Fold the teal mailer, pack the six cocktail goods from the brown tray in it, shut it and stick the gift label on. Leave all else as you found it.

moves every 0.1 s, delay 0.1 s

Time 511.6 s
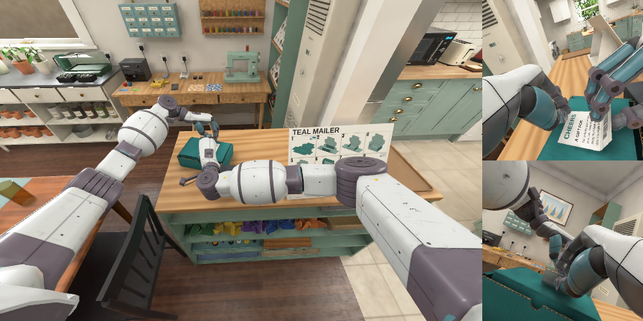C546 R461635401482560578508422562017t521538653i533576655m509575655e579595320 L469642421537591481411529466000t521446651i532438654m507439653e398605319 E506546

hold
R500499500
hold
hold
Rt500501501 L501501500
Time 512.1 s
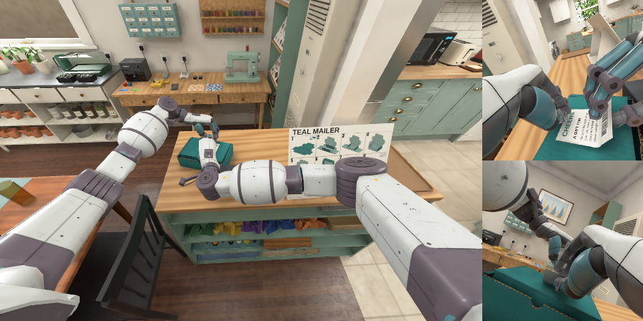C546 R461635400482561577508422563017t521539652i533576655m509575655e579595320 L469643421537591481411529466000t521446651i532438654m507439653e398606318 E506546

L500502500
L500503500
L500503500
Rt501500500 L500503500
L500504500
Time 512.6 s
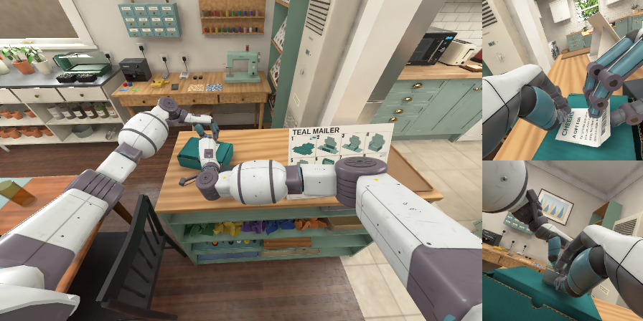C546 R461635400482561577508422563016t521539653i533576655m509575655e579596320 L469644421537591481411529466000t521446651i532438654m507440653e398606318 E506546

hold
L500504500
hold
hold
L500505500
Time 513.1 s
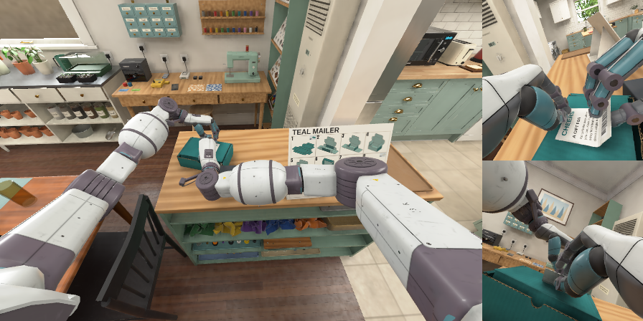C546 R461635400482561577508422563016t522539653i533576655m509575655e579596320 L469644421537591481411530466000t521446651i532438654m507440652e398606318 E506546

L500500500
L499498499
L498497495
L496497490
L496499489
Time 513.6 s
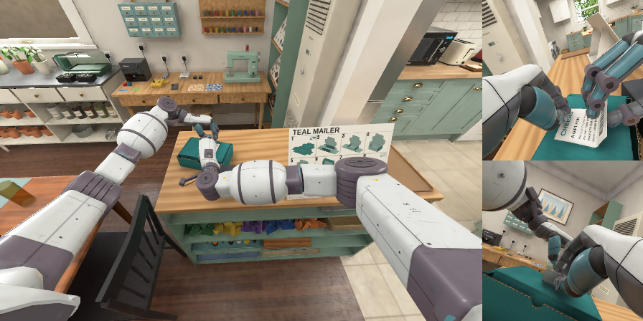C546 R461635400482561577508423563016t521539653i533576655m509575655e579595319 L468643419537591481411529466000t521446651i532438654m507440653e397606317 E506546

L497503492
L499503496
Rt500499500
hold
hold
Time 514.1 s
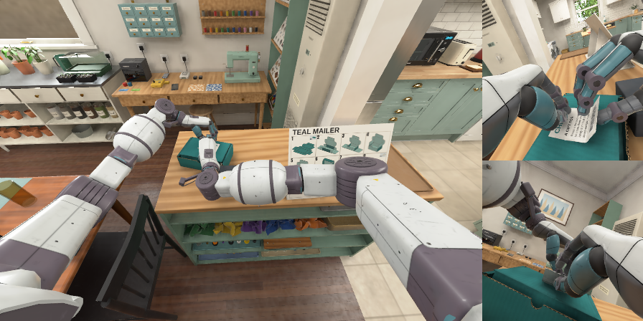C546 R461635400482561577508422563017t522539653i533576655m509575655e579595320 L467643417537591481411530466000t521446651i532438654m507440653e394608314 E506546

hold
L500502500
L500503500
Rt500501500 L500504500
hold
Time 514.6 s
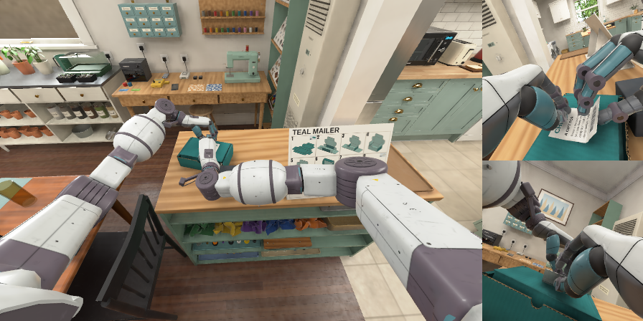C546 R461635400482561577508422563017t522538653i533576655m509575655e579596320 L467643417537591481411530466000t521446651i532438654m507440653e394608315 E506546

hold
Rt499500500
hold
hold
R500500499
